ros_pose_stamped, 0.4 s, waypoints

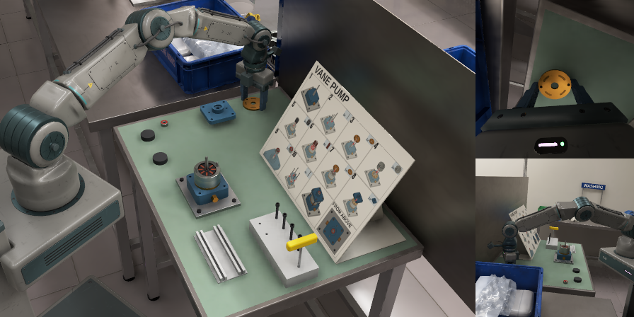R 750 -69 13, 0 0 -100, -7 -100 0, 65. Base. Camera -439 -954 1047, 60 47 -65, 63 -78 1
pose: {position: {x: 0.7496, y: -0.0688, z: 0.0127}, orientation: {x: -0.999, y: 0.037, z: 0.000, w: 0.001}}
gripper: {position: 0.0649}
base: {forward: 0.0000, left: 0.0000, turn_left: 0.000}

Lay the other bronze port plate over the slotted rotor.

pose: {position: {x: 0.7475, y: -0.0698, z: 0.0481}, orientation: {x: -1.000, y: 0.022, z: 0.001, w: 0.001}}
gripper: {position: 0.0551}
